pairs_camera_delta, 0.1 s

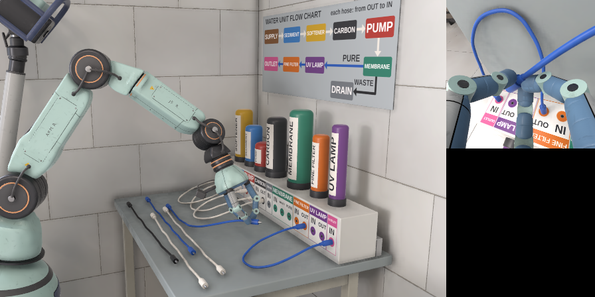R 69 188 1218, 43 90 -8, 32 -6 95, 6, tips 0 -14 145, 5 7 142, -5 9 144. Base. Camera 523, 0 -98 -20

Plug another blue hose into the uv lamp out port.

position x=+26 y=+3 z=-10 rotation rx=-0.5 ry=-9.9 rz=-1.5 grip=+29 thumb thumb_x=+0 thumb_y=+31 thumb_z=-21 index index_x=-26 index_y=-19 index_z=-26 middle middle_x=+30 middle_y=-24 middle_z=-33 | base forward=+0 left=+0 turn_left=+0.0
